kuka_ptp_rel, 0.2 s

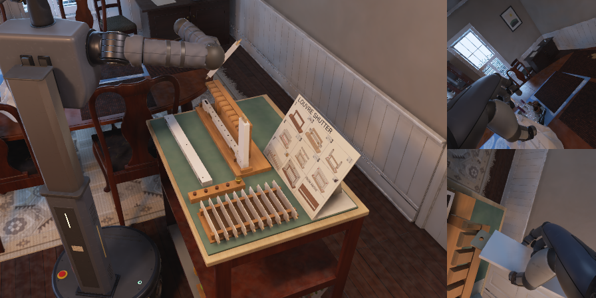R joints 52 75 -58 112 33 -95 25, 465 -518 316, -31 -65 -69, 95 -21 -22, 33, tips 14 14 124, 14 78 125, 7 45 62, -10 43 56, -22 42 50. L joints 91 74 -72 131 53 -75 62, 518 285 493, 35 2 -94, -94 -5 -35, 43, tips 15 -7 124, 15 -86 125, 6 -43 74, -10 -40 66, -22 -39 59. Torso joints 900. Base. Camera -1218 -757 1191, 77 10 -63, 12 -99 -1

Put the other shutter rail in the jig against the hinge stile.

R: PTP_REL {A1 -1.96, A2 -2.13, A3 -3.22, A4 7.20, A5 -9.60, A6 -3.38, A7 1.77}
R: GRIP(17.2)
L: PTP_REL {A1 -0.01, A2 0.08, A3 0.00, A4 0.02, A5 0.02, A6 0.06, A7 -0.03}
L: GRIP(43.1)
